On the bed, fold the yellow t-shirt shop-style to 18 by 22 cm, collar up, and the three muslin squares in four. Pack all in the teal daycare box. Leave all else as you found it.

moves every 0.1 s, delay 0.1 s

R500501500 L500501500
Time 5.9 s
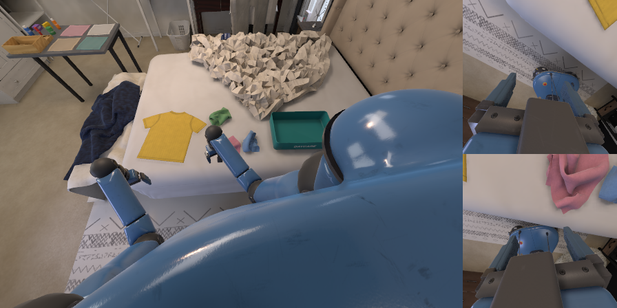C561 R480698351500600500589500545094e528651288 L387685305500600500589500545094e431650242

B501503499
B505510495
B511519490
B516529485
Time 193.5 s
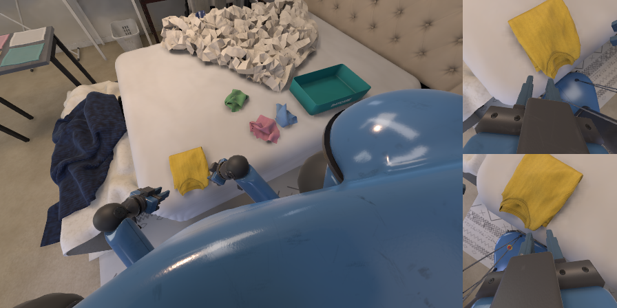C561 R478665312455587521542500591027e560651255 L428664293521583552593500462028e457651204

R500481500e498481502 L500481500e499481502
R500482500e498481502 L500482500e499481502
R500482500e498481502 L500483500e499481502
R500486500e500480500 L500486500e500480500
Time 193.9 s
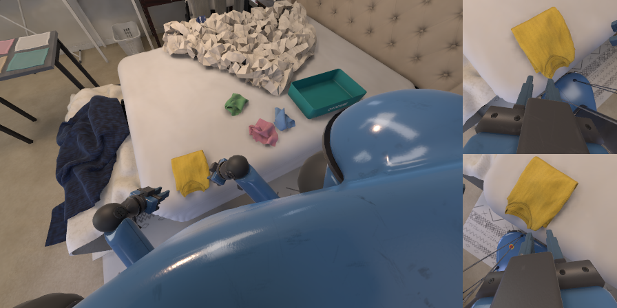C561 R478664312455587521542500591027e560651255 L428664293521583552593500462028e457651204

R500493500e501484499 L500493500e501484499
hold
hold
hold
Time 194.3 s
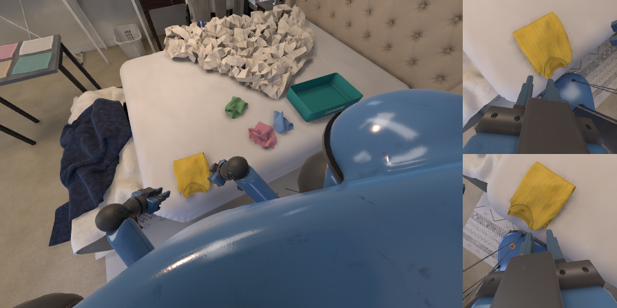C561 R478667312455587521542500591027e561650254 L428666294521583552593500462028e458651203

L500500500
hold
B500498500
B500493500
B500486500
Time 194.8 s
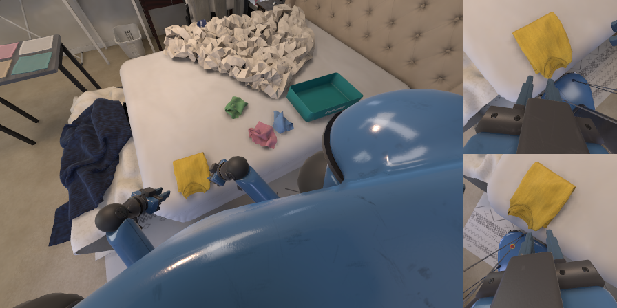C561 R478666312455587521542500591027e561650254 L428666294521583552593500462028e458651203

B499479499
B499472499
B499465499
B499459499
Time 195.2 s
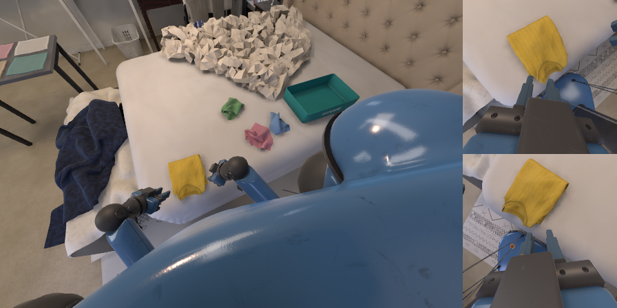C561 R478666312455587521542500591027e561650254 L428666294521583552593500462028e458651203

B499455498
B499451498
B498447498
B498444499
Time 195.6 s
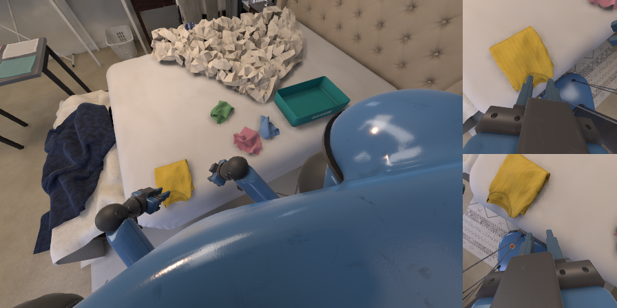C561 R478666312455587521542500591027e561650254 L428666293521583552593500462028e458651203

B498442498
B498442498
R500501500 B498442498
B499442498
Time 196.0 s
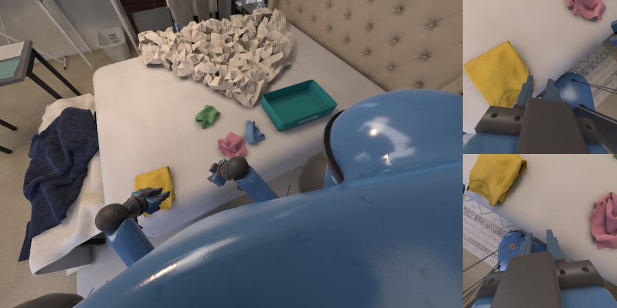C561 R477666312455587521542500591027e560650254 L428666293521583552593500462028e458651203

B499444498
B499447499
B498451499
B498455498
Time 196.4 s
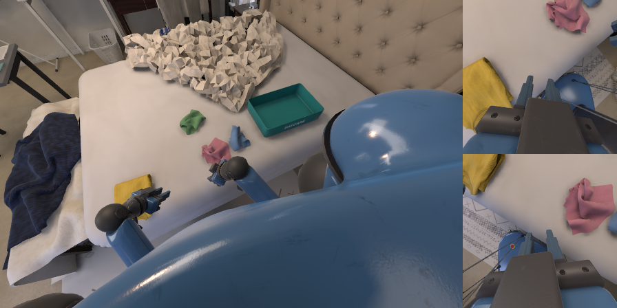C561 R477666312455587521542500591027e560650254 L428666293521583552593500462028e457651203

B499460498
B499465499
B499472500
B499478499
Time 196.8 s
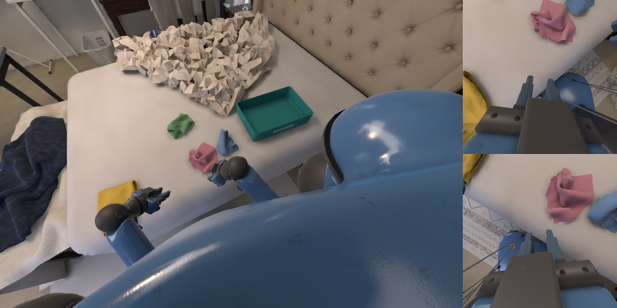C561 R477666312454587521542500591027e560650254 L428666293521583552593500462028e457651203

B500486499
B500493500
hold
hold
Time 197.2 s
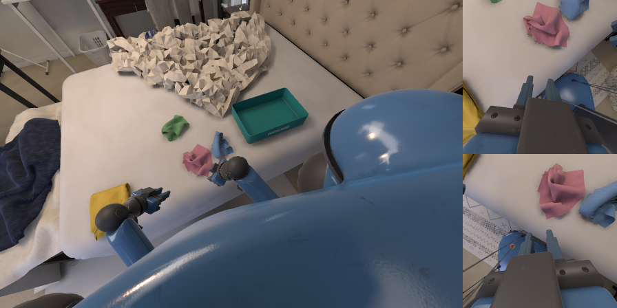C561 R477666312454587521542500591027e560650254 L428666293521583552593500462028e457651203

hold
hold
hold
R501502500499502500500 L499501501
